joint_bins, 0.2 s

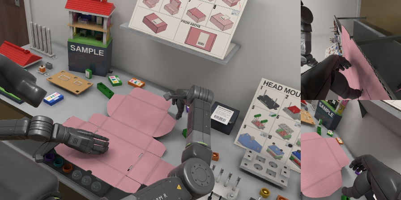R joints 90 25 -60 53 80 -56 -15, 746 -150 127, 16 15 -97, 79 57 22, 60, tips 15 9 124, 21 84 125, 4 84 126, -12 85 122, -28 87 109. L joints 45 42 -55 128 27 -51 -34, 484 55 15, 80 -1 -60, 1 100 -1, 73, tips 15 -3 125, 17 -91 125, 4 -91 126, -12 -92 122, -28 -93 108. Torso joints 181. Base. Camera -128 -418 793, 75 33 -58, 48 -87 13

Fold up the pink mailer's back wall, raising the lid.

132 119 120 113 119 122 138 158 128 128 128 128 128 128 128 128 128 128 128 128 128 128 128 128 128 128 128 128 128 128 196 128 128 128 128 128 128 128 128 128 128 128 128 128 128 128 128 128 128 128
